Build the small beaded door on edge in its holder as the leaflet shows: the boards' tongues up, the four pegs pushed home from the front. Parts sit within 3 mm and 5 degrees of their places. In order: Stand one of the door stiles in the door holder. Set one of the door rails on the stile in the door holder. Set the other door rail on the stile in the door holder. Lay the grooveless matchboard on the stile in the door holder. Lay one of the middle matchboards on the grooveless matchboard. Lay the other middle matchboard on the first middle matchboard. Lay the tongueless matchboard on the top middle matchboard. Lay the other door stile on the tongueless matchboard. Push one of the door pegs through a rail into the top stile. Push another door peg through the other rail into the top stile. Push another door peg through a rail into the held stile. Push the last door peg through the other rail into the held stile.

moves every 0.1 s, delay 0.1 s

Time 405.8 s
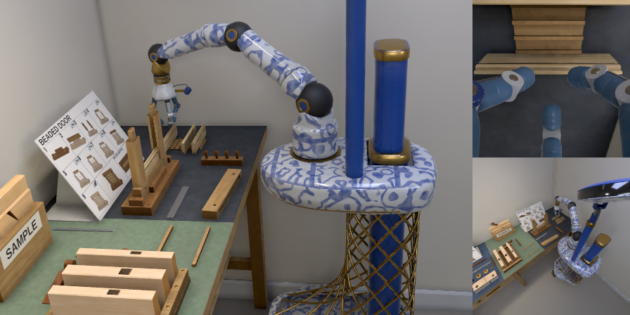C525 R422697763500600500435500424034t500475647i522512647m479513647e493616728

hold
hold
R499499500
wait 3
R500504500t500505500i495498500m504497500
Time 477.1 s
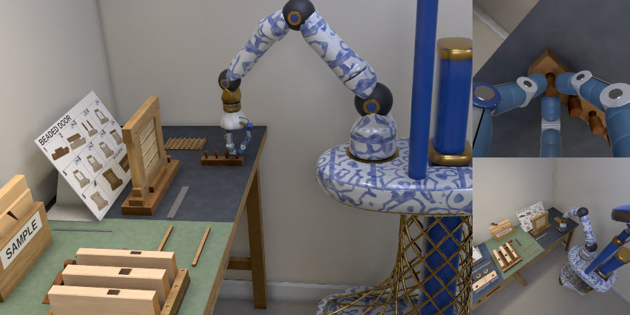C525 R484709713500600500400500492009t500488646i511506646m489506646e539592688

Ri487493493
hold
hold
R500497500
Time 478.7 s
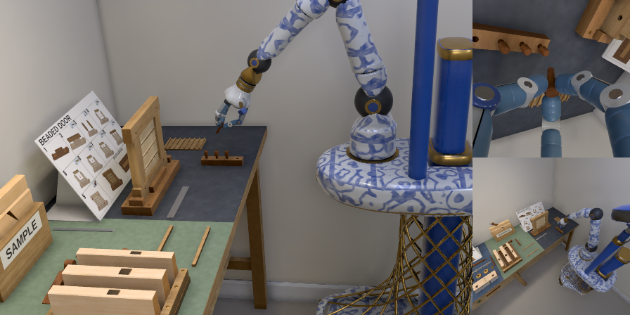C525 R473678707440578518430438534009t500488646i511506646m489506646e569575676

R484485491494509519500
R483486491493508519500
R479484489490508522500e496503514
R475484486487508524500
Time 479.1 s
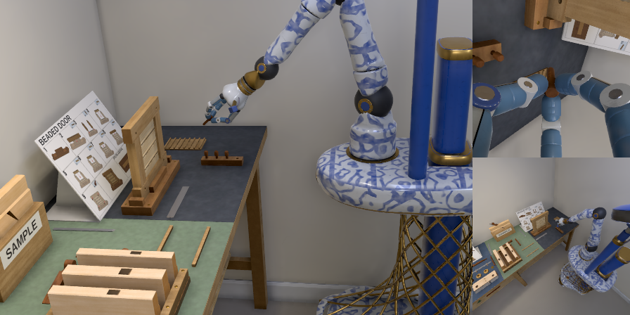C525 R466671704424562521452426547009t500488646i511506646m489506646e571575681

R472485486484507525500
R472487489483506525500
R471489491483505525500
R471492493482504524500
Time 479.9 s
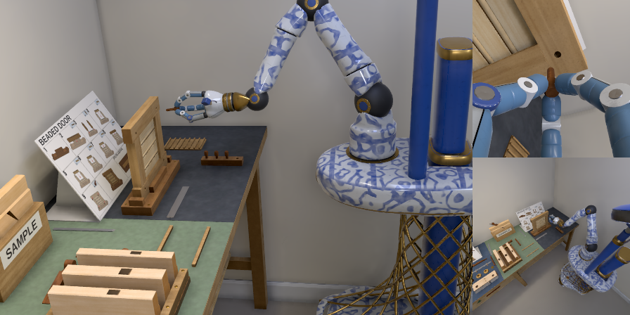C525 R441661698402507518512447584009t500488646i511506646m489506646e548592703

R494500500496500505500
R498501500499500502500
hold
hold
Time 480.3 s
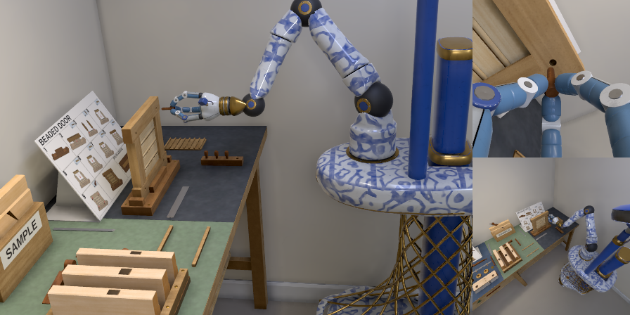C525 R440661698402503518514451586009t500488646i511506646m489506646e546594705

R500500500
R498499500
R497499501501500500500
R496500502
R495499502
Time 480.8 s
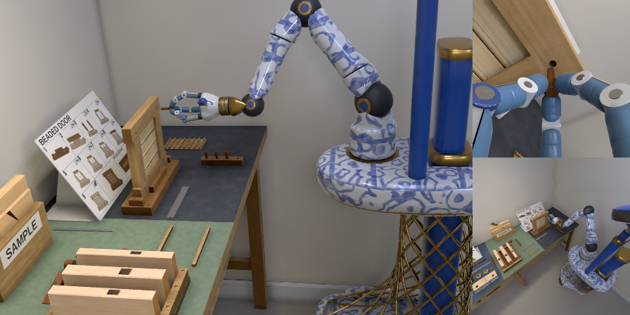C525 R439661698402503518514450585009t500488646i511506646m489506646e546595705

R494499502
R495499502501500500500
R495500501
R495500501
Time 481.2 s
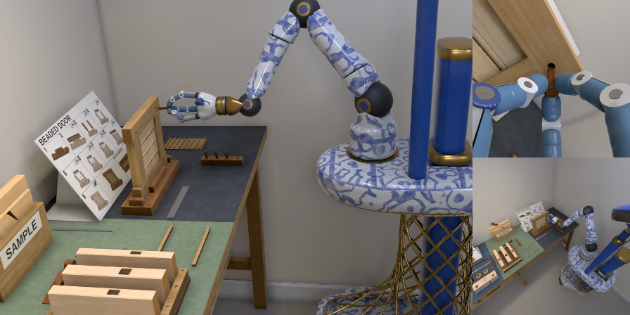C525 R436660699402502518514449585009t500488646i511506646m489506646e545595706

R494500501
R494500501
R495500501
R495500501
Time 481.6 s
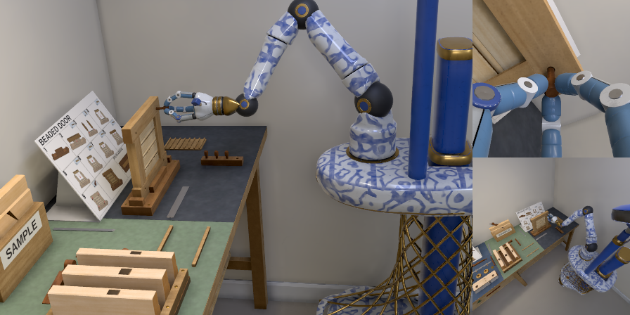C525 R434660699402502518514449585009t500488646i511506646m489506646e544597706

R495500500
R494500500
R494500501
R495500501
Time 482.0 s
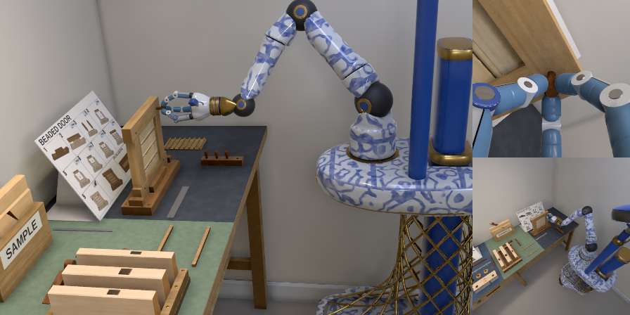C525 R431661699402502518514449585009t500488646i511506646m489506646e543597706

R495500501
R495499501
R494499501
R494500501
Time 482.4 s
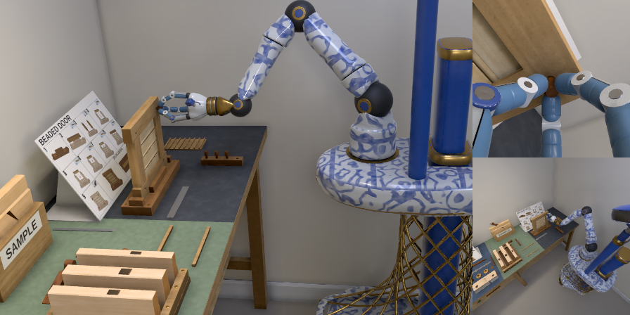C525 R429660700402502518514449585009t500488646i511506646m489506646e541599706

R495500501
R495500501
R495500501
R494500501
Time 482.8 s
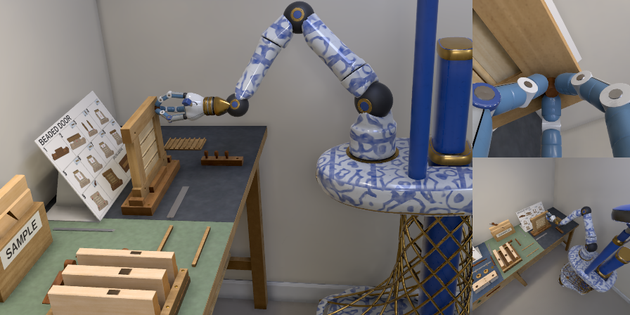C525 R427660700402502518514449585009t500488646i511506646m489506646e540599706

R495500501
R500500500
hold
Rm513492492
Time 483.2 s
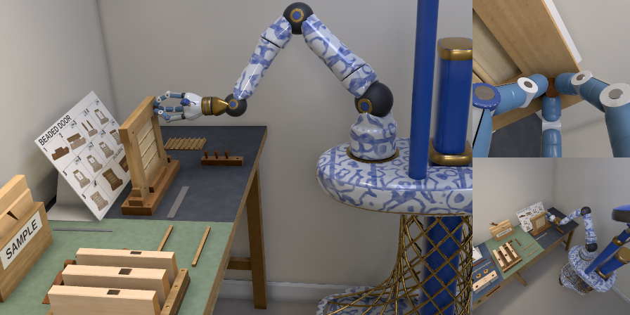C525 R426660701402502518514449585009t500488646i511506646m490506646e540600706

hold
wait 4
R500500500
R502500500
R503500500
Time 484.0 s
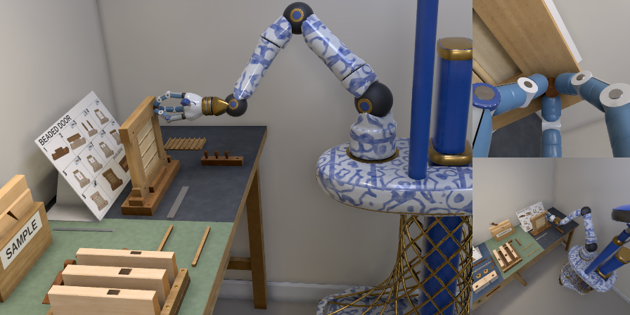C525 R426660701402502518514449585009t500488646i511506646m489506646e540599706

hold
R501500500
R501500500
hold
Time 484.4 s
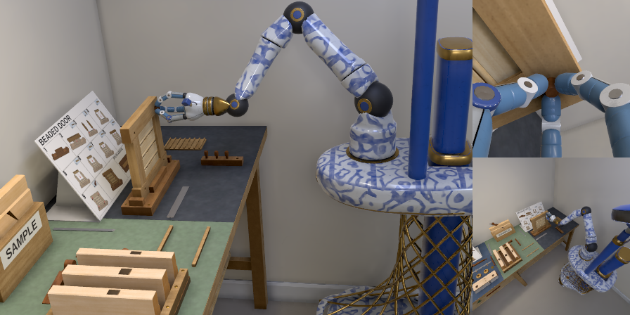C525 R427661700402502518514449585009t500488646i511506646m489506646e541599706

hold
hold
Rt500505498i493497497m507496497
Rt500499500i499500500m501500500
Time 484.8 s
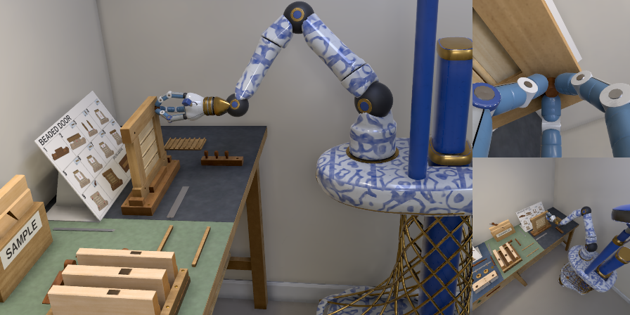C525 R427661700402502518514449585009t500488646i511506646m489506646e541599706

Ri501500500m499500500
Rt500499500i501501500m499501500
Rt500498499i502501499m498501499
Rt500498499i502501499m498501499
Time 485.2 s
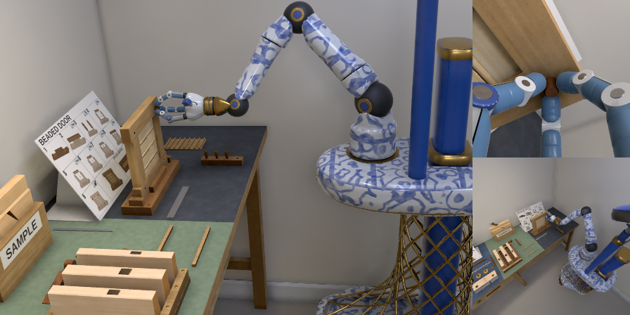C525 R427661700402502518514449585013t500486647i513507647m488507647e541599706

Rt500494500i505503500m495503500
hold
hold
hold
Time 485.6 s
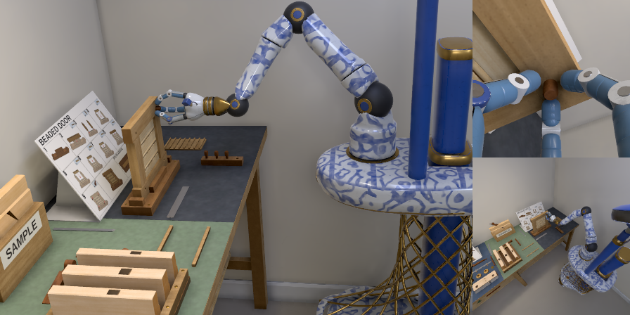C525 R427661700402502518514449585023t500480646i517509646m483510646e541599706

R501499500i502502501
R503499499
R508500499
R514500498501501499500i499500500
R522500498502500494500i499499500
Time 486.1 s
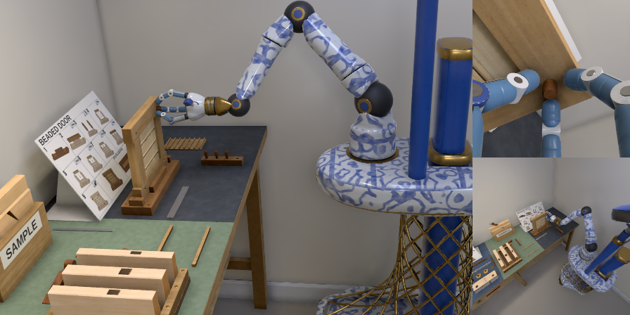C525 R429661700402502518514449585026t500480646i519511647m482510647e541598706

R530501499504499486500
R537504503507498478500
R541509506509496469500
R540514512510494464500
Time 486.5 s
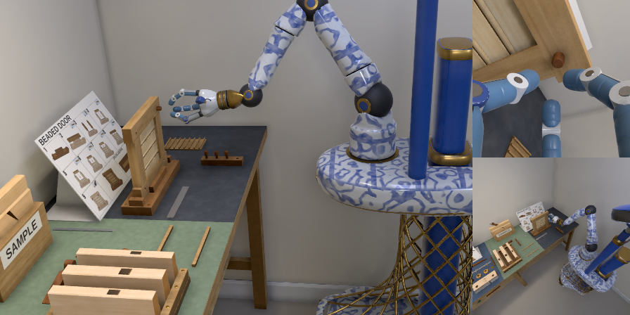C525 R441662700404520518503443582025t500479646i518510647m482510647e553587699

R538517516510492463500
R535521518509490462500
R532523519507488462500
R529526520505487462500
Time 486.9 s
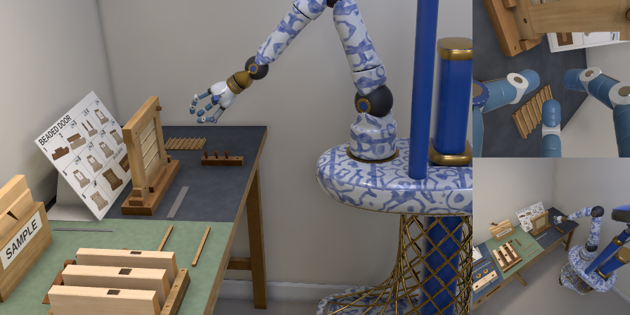C525 R458671705425565513462441572025t500479646i518510647m482510647e566578687

R526530521504486463500
R521533520502485464500
R516535516500485466500
R511532511499487471500
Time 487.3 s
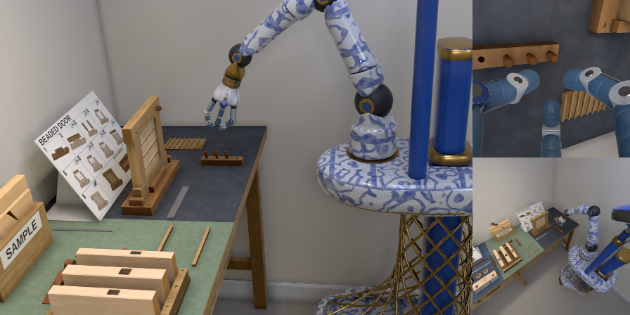C525 R472687714473596504420475555025t500479646i518510647m482510647e552585692

R506525507499490479500
R502515504500494487500
R501506501
hold
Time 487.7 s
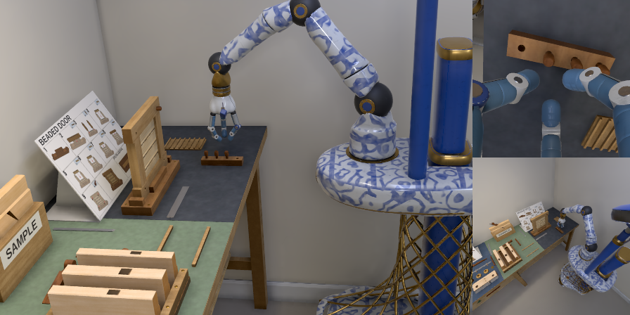C525 R475696716499600500410499544025t500479646i518510647m482510647e543592696

hold
hold
R499505499
R499510499
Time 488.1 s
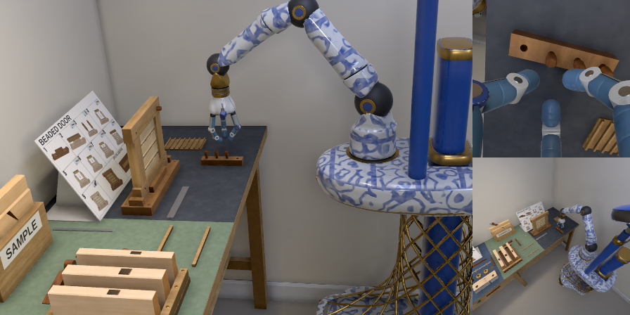C525 R475696716500600500410499544025t500479646i518510647m482510647e542593696

R500517498
R501521498
R500520498
R500517499
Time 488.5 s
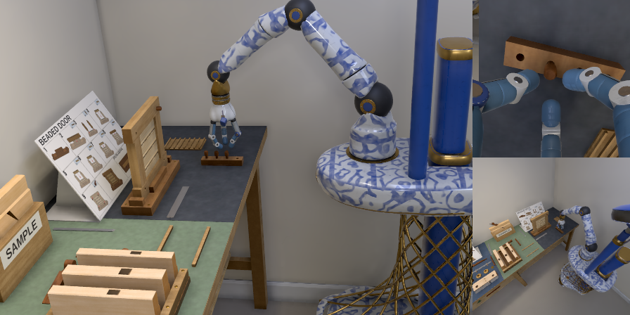C525 R475703715500600500410500544025t500479646i518510647m482510647e540595697

R500512500
R500507500
hold
hold
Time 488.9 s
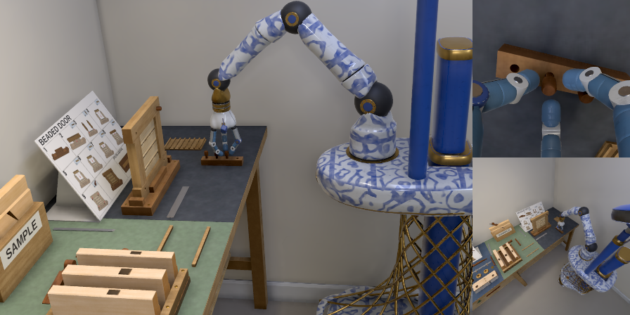C525 R475709715500600500410500544025t500479646i518510647m482510647e538597698

hold
Rt500504500i495497500m504497500
hold
Rt500504500i495497499m505498500
Rt500504500i494497499m505498500
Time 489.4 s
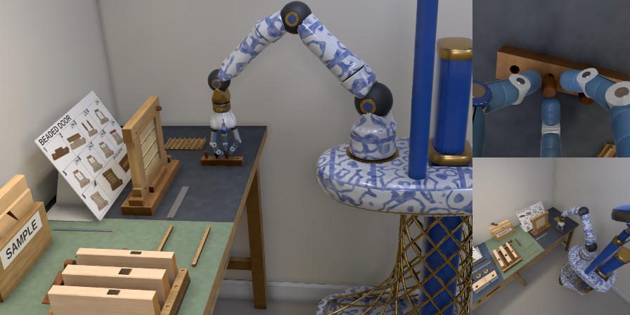C525 R475709715500600500410499544017t500483646i514508647m485508647e538597698

Rt500504500i495497500m505498500
Rt500504500i496498500m505497500
Rt500502499i497498498m504498498
Rt500506496i492495494m509495494
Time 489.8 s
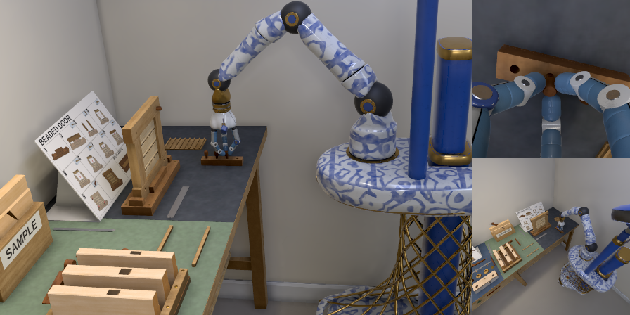C525 R475709715500600500410499544011t500486647i511506648m488507648e538597698

Rt500510494i487493491m513492491
Ri487493492
hold
hold
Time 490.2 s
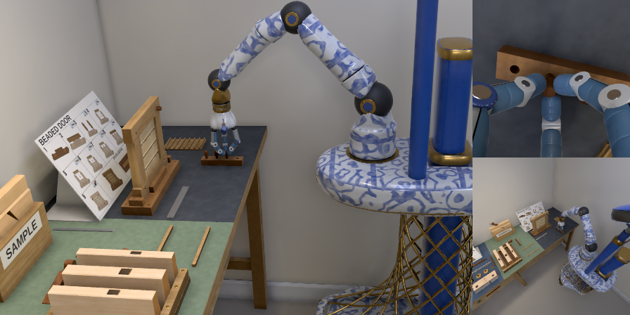C525 R475709715500600500410499544009t500486646i510505646m490506646e538597698

R500497500
R500492500
R500482500500500502500
R500472498500502505500
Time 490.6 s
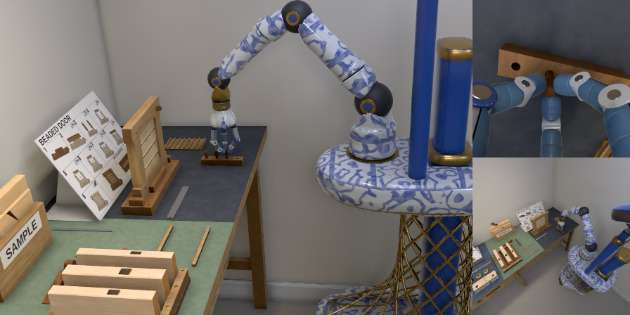C525 R475705715498600500410498544009t500486646i510505646m490506646e540595697

R500463493501505510500
R499458487501507517500
R496460478501507523500
R494463469500508526500
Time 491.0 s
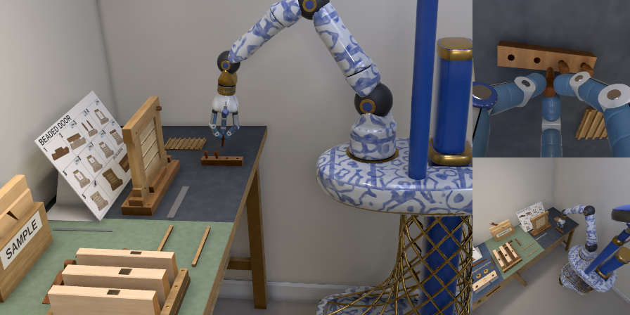C525 R474690711479598503416480551009t500486646i510505646m490506646e550586692

R491468461499508527500
R488472456498506528500
R486476453496505527500
R484480452494504526500
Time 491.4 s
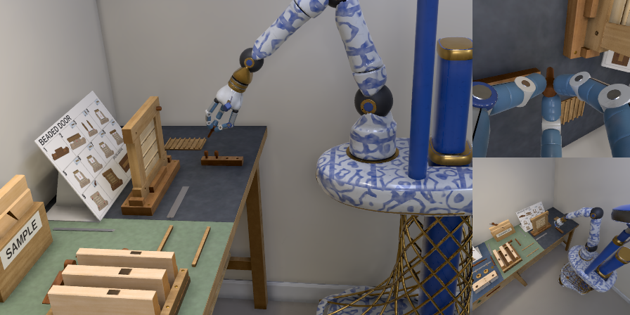C525 R467675691438578507440447560009t500486646i510505646m490506646e569576678

R481483450493504525500
R478485449492504525500
R476487450491504524500e480505488
R473489451490504523500
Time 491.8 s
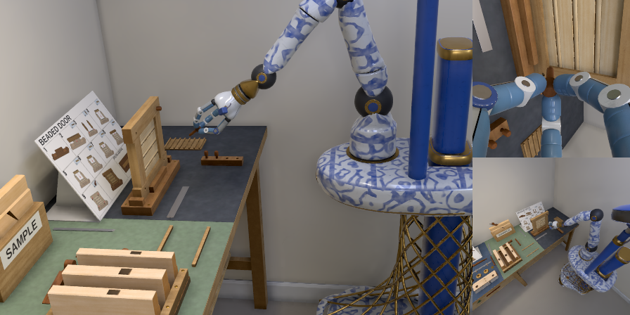C525 R458667672416554505463437568009t500486646i510505646m490506646e568575673

R467490453490505524500
R462492457489507524500
R461495466489509523500
R462498476490510522500
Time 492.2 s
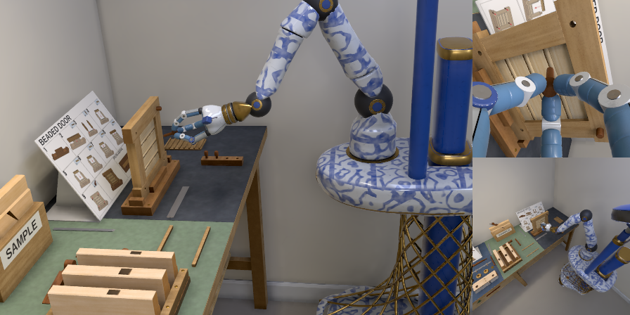C525 R442662654403524508492440580009t500486646i510505646m490506646e552582668

R469500486492509517500
R479502493495506511500
R489501498497503506500
R496501500499501503500
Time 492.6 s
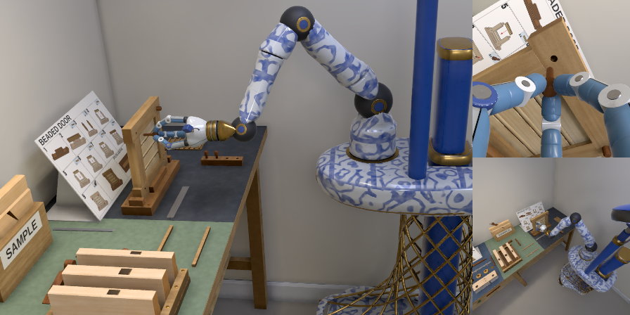C525 R430661649402503519515449585009t500486646i510505646m490506646e534594662

hold
hold
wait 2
Ri489492493
R499500500
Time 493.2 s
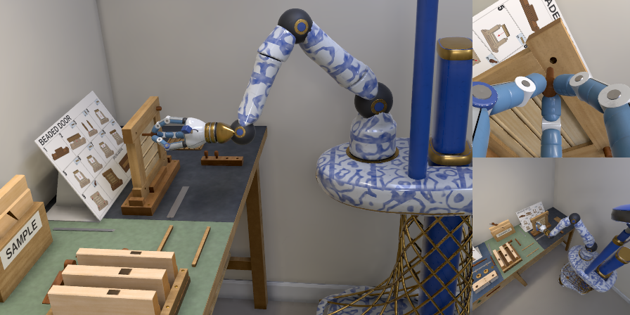C525 R430661649402502519515449585009t500486646i510505646m490506646e534595662

hold
hold
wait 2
R498499500
R496499500
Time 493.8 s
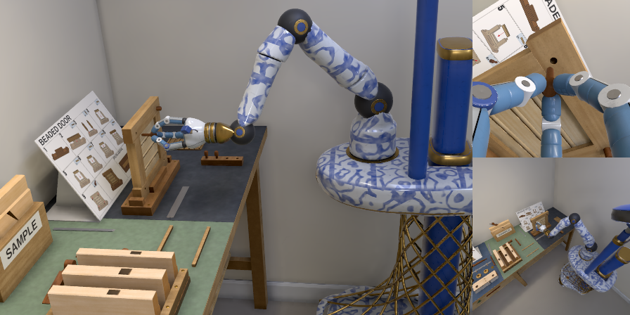C525 R430661649402502519515449585009t500486646i510505646m490506646e534595662

R496498501
R495498501
R495498501
R495498501499500499500
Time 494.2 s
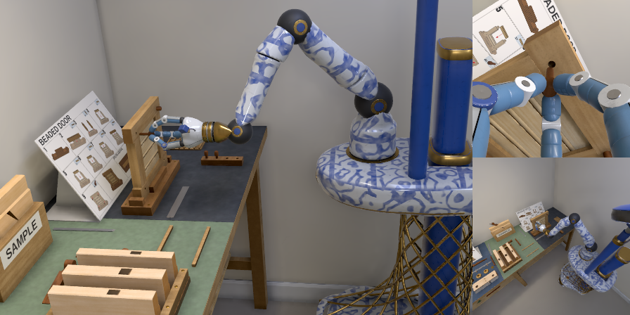C525 R428660649402502519515449585009t500486646i510505646m490506646e533595662

R495498501
R495499501500500500500
R495500501
R494500501
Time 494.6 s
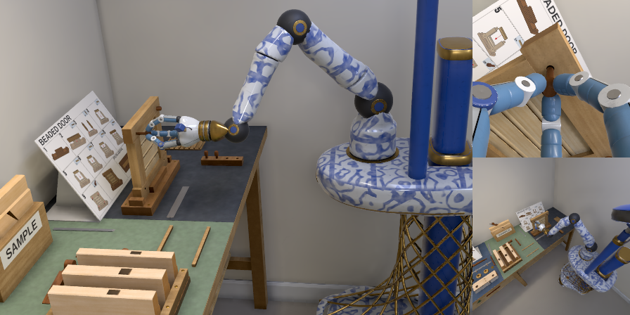C525 R426660650402503519515450585009t500486646i510505646m490506646e532596662

R494500501
R495500501
R495500501
R495500502
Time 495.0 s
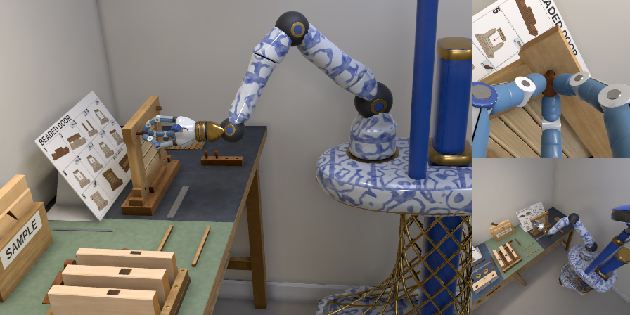C525 R423660650402502519515450585009t500486646i510505646m490506646e531597663

R495500502
R495500501
R494500501
R494500501
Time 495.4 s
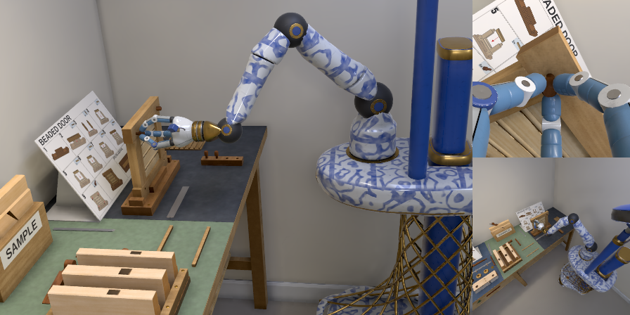C525 R421660651402502519515450585009t500486646i510505646m490506646e531598663

R495500501
R495500501i489493493m512491492
R494500501
R494500501
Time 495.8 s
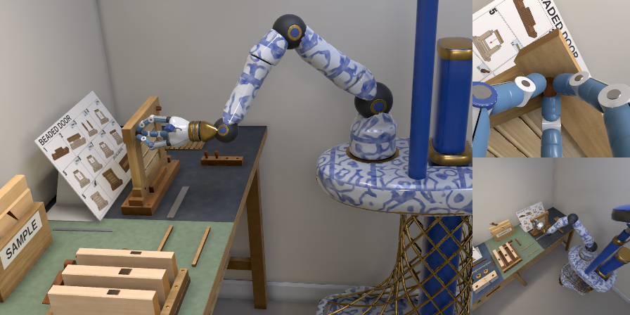C525 R419660651402502519515450585009t500486646i510505646m490506646e529599663

R495500501
R495500501
R495500501
R500500500
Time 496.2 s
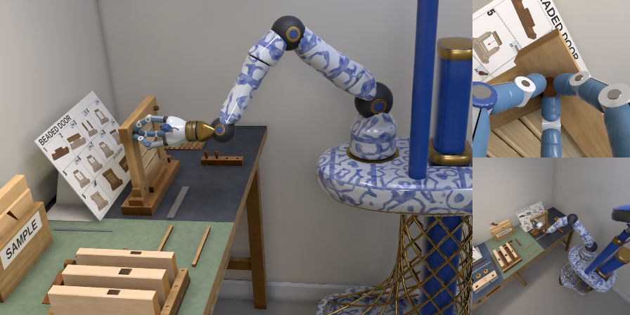C525 R416660652402502519515450585009t500486646i510505646m490506646e529600663

hold
R499500500
hold
hold
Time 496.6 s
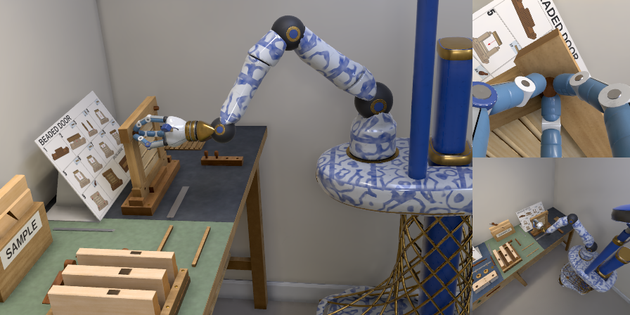C525 R417660652402502519515450585009t500486646i510505646m490506646e529600663

hold
R500500500
R501500500
R502500500
R502500500
R502500500
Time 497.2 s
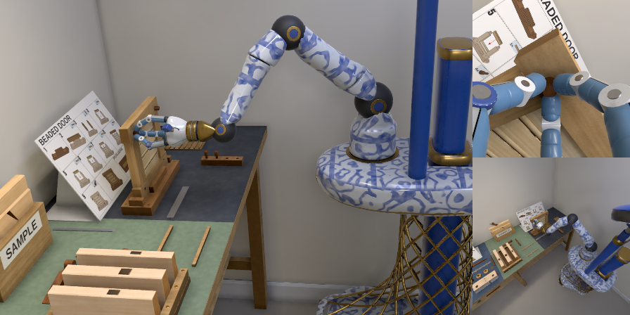C525 R417660651402502519515450585009t500486646i510505646m490506646e529599663

R502500500
hold
Rt500510495m511492493
R500500500
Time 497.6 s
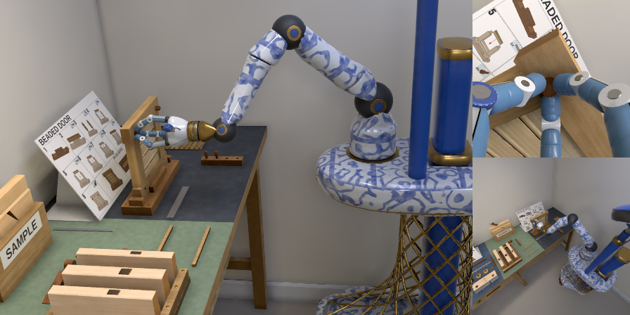C525 R418660651402502519515450585009t500486646i510505646m490506646e529599663

hold
Rt500508496i492495495m509494495
Rt500503499i497498499m503498499
Rt500499500i501500500m499500500
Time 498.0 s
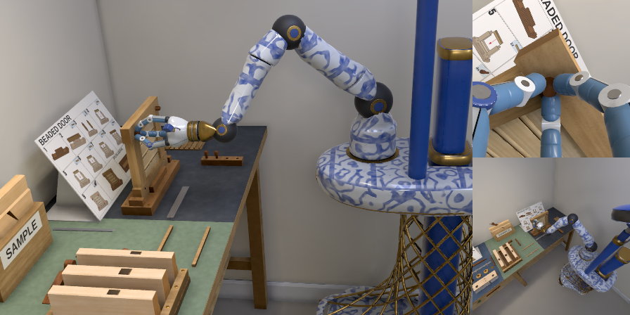C525 R418660651402502519515450585010t500486646i510505646m489506646e529599663

Rt500499500i501500500m499500500
Rt500498499i501501499m499501499
Rt500498500i502501500m498501500
Rt500496500i504502500m496502500
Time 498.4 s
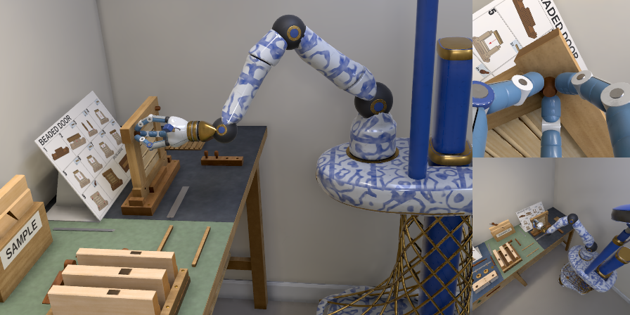C525 R418660651402502519515450585013t500484646i512506646m488507646e529599663

hold
Rt500499500i502501500
Rt500501500
hold
R502500500
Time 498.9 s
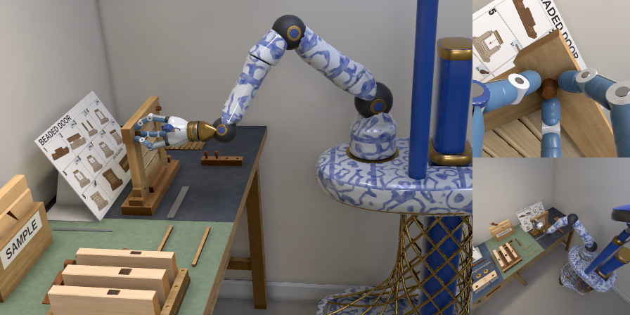C525 R418660651402502519515450585019t500481646i515508646m485508646e529599663

R505500499
R512499498500499499500
R520500499501498497500t500499500i502502500m498501500
R531500504504495491500
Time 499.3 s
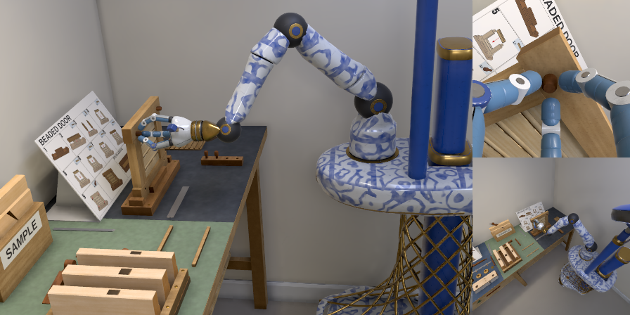C525 R422660651402504518513449585020t500482646i515508646m484509646e531598663

R539501511507491485500t500498500
R544502523510489479500t500499501i502501501
R543505535512489474500i501501501
R539508545513490472500m500501500
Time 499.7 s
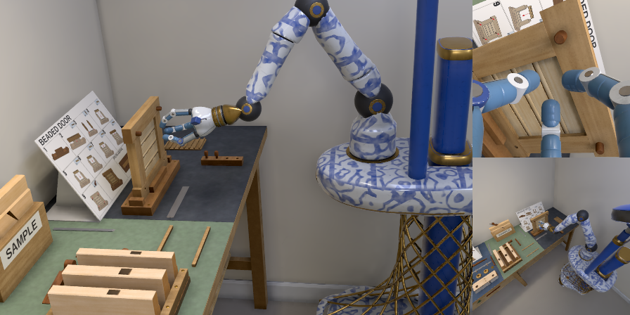C525 R439662657404527506488439579024t500480646i517510646m483510646e546585668

R534510552512492472500
R527512554510494472500
R523515557510494472500
R521517558509494471500
